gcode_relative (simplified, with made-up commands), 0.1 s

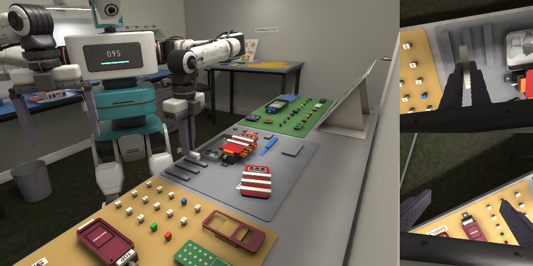R 521 -131 190, 0 0 -100, 0 100 0, 128. L 505 177 81, 0 0 -100, -58 82 -1, 12. Camera 1133 40 417, -88 25 -40, 29 96 -5

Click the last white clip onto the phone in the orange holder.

T2 G91 G1 X-4.0 Y22.8 Z-0.3 A0.0 B0.0 C0.0 S0.3
